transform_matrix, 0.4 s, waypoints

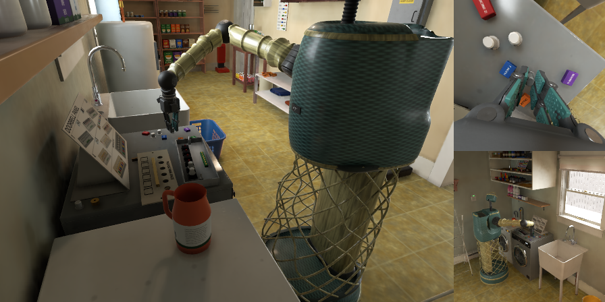R 615 -430 51, 0 -1 -100, -95 -31 1, 16. Base. Camera 718 813 573, -26 -84 -47, -96 29 1
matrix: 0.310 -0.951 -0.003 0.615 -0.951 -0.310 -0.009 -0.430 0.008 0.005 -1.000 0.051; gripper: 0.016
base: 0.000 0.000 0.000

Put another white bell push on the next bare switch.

matrix: 0.540 -0.841 -0.008 0.608 -0.841 -0.540 -0.011 -0.353 0.005 0.012 -1.000 0.094; gripper: 0.000
